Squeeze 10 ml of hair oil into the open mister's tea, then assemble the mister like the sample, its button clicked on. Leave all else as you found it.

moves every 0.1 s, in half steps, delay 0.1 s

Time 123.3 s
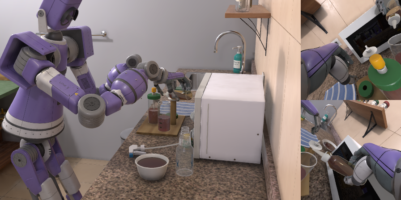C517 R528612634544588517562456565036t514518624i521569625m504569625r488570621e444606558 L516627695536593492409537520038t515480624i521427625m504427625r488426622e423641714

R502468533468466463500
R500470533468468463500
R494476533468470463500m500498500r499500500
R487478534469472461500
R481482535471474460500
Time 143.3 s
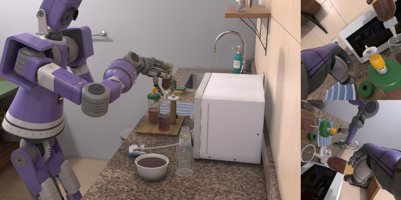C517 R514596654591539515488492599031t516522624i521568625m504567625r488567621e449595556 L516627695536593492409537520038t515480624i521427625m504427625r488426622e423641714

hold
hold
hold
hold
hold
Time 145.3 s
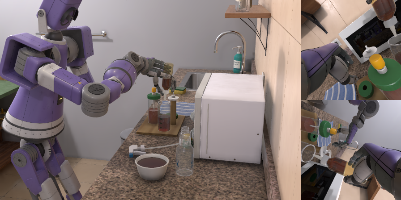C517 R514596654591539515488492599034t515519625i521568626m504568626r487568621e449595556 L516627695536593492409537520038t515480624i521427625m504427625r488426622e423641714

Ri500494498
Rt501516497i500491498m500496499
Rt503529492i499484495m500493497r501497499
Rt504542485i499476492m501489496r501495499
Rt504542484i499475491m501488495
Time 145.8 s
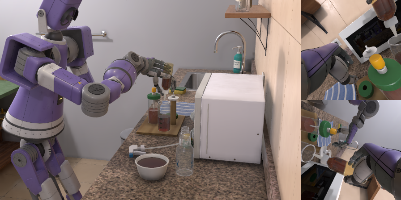C517 R514596654591539515488492599032t515521624i520568625m504567625r487567621e449595556 L516627695536593492409537520038t515480624i521427625m504427625r488426622e423641714

Ri500474490
Rr500495499
hold
hold
hold
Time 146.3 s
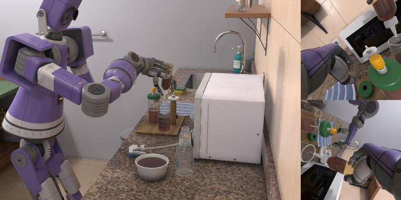C517 R514596654591539515488492599030t516522624i522568625m505567625r487566621e449595556 L516627695536593492409537520038t515480624i521427625m504427625r488426622e423641714

hold
hold
hold
hold
hold
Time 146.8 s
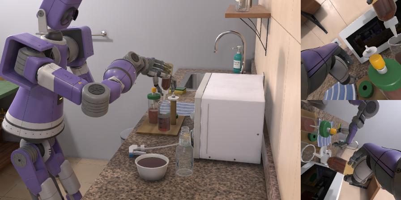C517 R514596654591539515488492599030t516522624i522568625m505567625r487566621e449595556 L516627695536593492409537520038t515480624i521427625m504427625r488426622e423641714

hold
hold
hold
Rr501494498
hold
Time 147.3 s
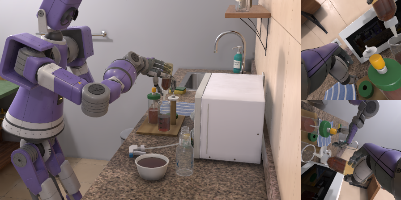C517 R514596654591539515488492599030t516522624i522568625m505567625r487566621e449595556 L516627695536593492409537520038t515480624i521427625m504427625r488426622e423641714

hold
hold
hold
hold
hold
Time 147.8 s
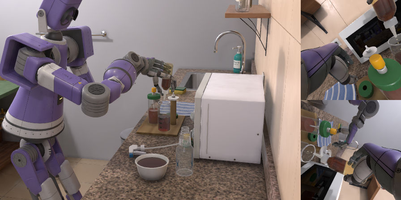C517 R514596654591539515488492599030t516522624i522568625m505567625r488566621e449595556 L516627695536593492409537520038t515480624i521427625m504427625r488426622e423641714

hold
hold
hold
hold
hold
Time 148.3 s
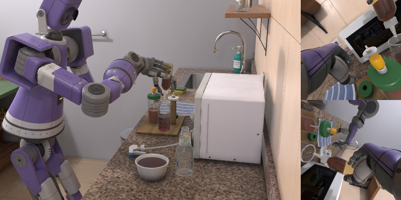C517 R514596654591539515488492599030t516522624i522568625m505567625r488566621e449595556 L516627695536593492409537520038t515480624i521427625m504427625r488426622e423641714

hold
hold
hold
hold
hold
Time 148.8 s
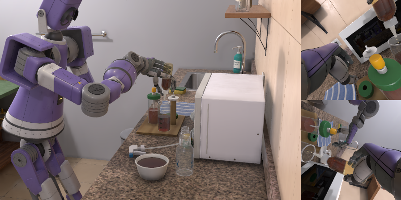C517 R514596654591539515488492599030t516522624i522568625m505567625r488566621e449595556 L516627695536593492409537520038t515480624i521427625m504427625r488426622e423641714

hold
hold
hold
hold
hold
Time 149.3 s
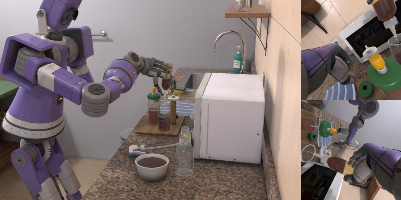C517 R514596654591539515488492599030t516522624i522568625m505567625r488566621e449595556 L516627695536593492409537520038t515480624i521427625m504427625r488426622e423641714

hold
hold
hold
hold
hold
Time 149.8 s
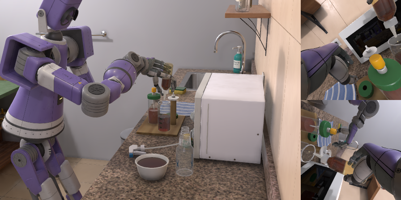C517 R514596654591539515488492599030t516522624i522568625m505567625r488566621e449595556 L516627695536593492409537520038t515480624i521427625m504427625r488426622e423641714

Rt502537486i498477492m499490496r500495498
Rt501529491i498481494m499492498r500496499
Rt500522494i499485496m500495498r500498499
Rt499517496i500488497m500496499
Rt499514497i500489497m500496499r501499500
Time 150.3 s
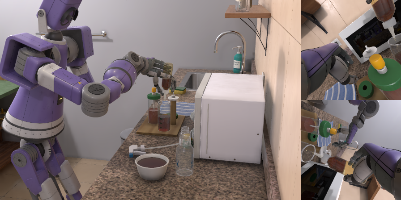C517 R514596654591539515488492599032t516521624i520568625m504567625r487566621e449595556 L516627695536593492409537520038t515480624i521427625m504427625r488426622e423641714

Rt498513498i500491498m500497499r501499500
Rt498511498
Rt499511498i500492498m500498499r500499500
Rt500510499i500493499m500499500
Ri500494499
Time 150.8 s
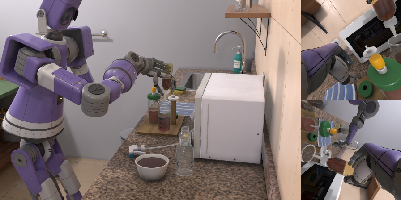C517 R514596654591539515488492599033t515519625i520568625m504567625r488567621e449595556 L516627695536593492409537520038t515480624i521427625m504427625r488426622e423641714

Rt500510499r500499500
Rt501509499
hold
hold
hold
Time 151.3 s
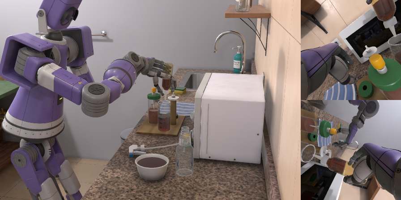C517 R514596654591539515488492599034t515519625i521568626m504568626r488567622e449595556 L516627695536593492409537520038t515480624i521427625m504427625r488426622e423641714

hold
hold
hold
hold
hold
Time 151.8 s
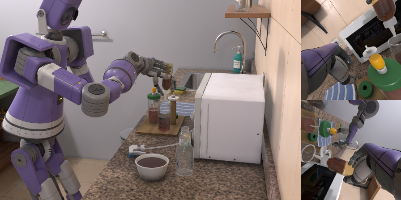C517 R514596654591539515488492599034t515519625i521568626m504568626r488567622e449595556 L516627695536593492409537520038t515480624i521427625m504427625r488426622e423641714

hold
hold
hold
hold
hold
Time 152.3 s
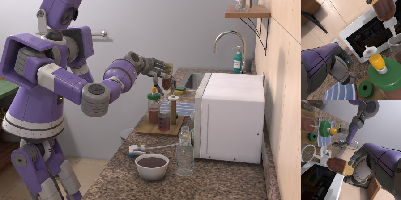C517 R514596654591539515488492599034t515519625i521568626m504568626r488567622e449595556 L516627695536593492409537520038t515480624i521427625m504427625r488426622e423641714

hold
hold
hold
hold
hold
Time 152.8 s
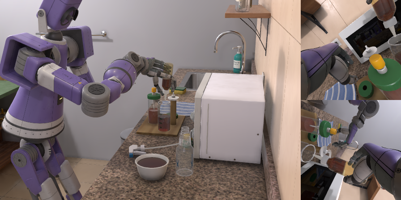C517 R514596654591539515488492599034t515519625i521568626m504568626r488567622e449595556 L516627695536593492409537520038t515480624i521427625m504427625r488426622e423641714

hold
hold
hold
hold
hold
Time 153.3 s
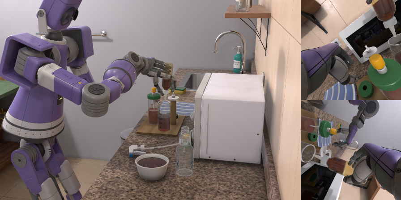C517 R514596654591539515488492599034t515519625i521568626m504568626r488567622e449595556 L516627695536593492409537520038t515480624i521427625m504427625r488426622e423641714

hold
hold
hold
hold
R509502494506504511500t501511498
